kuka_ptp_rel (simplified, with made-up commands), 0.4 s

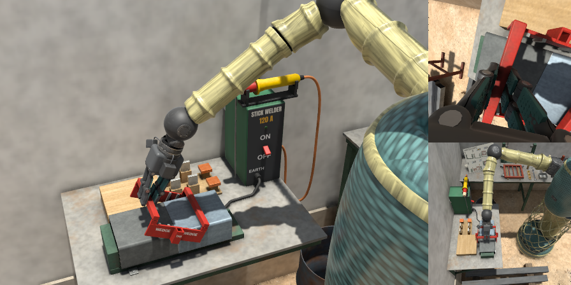R joints 106 31 46 99 -77 -27 83, 796 -57 189, 20 39 -90, -39 -81 -44, 17. Torso joints 766. Base. Camera -63 582 1049, 58 -60 -55, -73 -69 -1

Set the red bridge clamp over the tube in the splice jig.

PTP_REL {A1 -1.76, A2 -9.52, A3 -1.63, A4 -7.69, A5 3.15, A6 -11.86, A7 1.55}
GRIP(0.9)
